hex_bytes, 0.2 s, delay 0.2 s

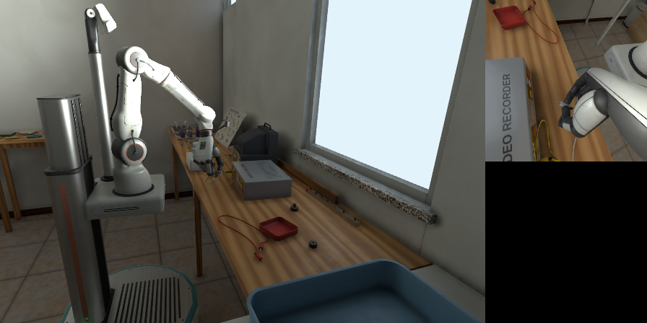R -109 477 1331, 39 89 25, -35 39 -85, 0, tips 24 53 154, 26 79 156, 9 64 89, -14 61 79, -31 59 72. Base. Camera 1358, 1 30 96, 100 -2 0

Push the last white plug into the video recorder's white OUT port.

76275D8C38A378B65EFFF800800800800800800800800800800800800800800800800800800
